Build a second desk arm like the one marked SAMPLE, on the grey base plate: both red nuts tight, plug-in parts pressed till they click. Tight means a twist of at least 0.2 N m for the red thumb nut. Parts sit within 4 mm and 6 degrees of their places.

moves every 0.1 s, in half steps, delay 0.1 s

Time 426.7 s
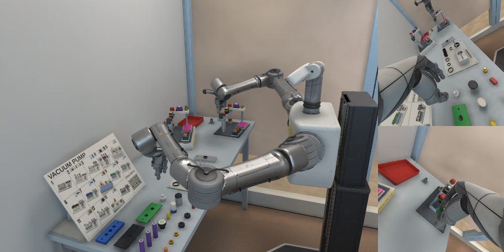C521 R542656706499600502533498594004t517536622i519563623m507548568r489547560e623601690 L461663531500600500480500402037t514476634i526423635m507422635r489457571e507623439

R582488574501536498500t500506499i501494498
R582490574501538498500t500507498i501494497
R583494573500538500500t500506498
R583496573500538500500t500505498i501495498
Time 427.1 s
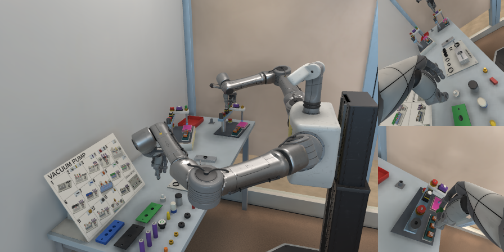C521 R559653722500600502557499582004t517536622i519563624m507548568r489547560e633599689 L461663531500600500480500402037t514476634i526423635m507422635r489457571e507623439

R582494572503536499500t500504499i500496499
R577494568503534499500t501505498i501495498
R563498556501530498500t500506498i501494497
R549504541501524498500t500507498i501493497
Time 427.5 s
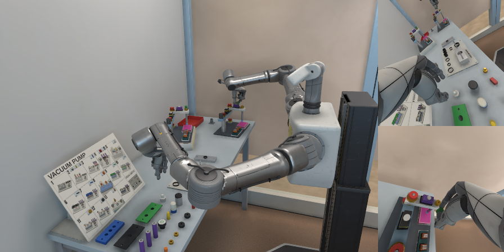C521 R576652737500600502576499564004t517536622i519564624m507548568r489547560e640598688 L461663531500600500480500402037t514476634i526423635m507422635r489457571e507623439

R532510524503514499500t500507498
R515512510t500506499i501494498
R504510501t500503499i500497498r500500501
Ri500497499m500500501r500499502
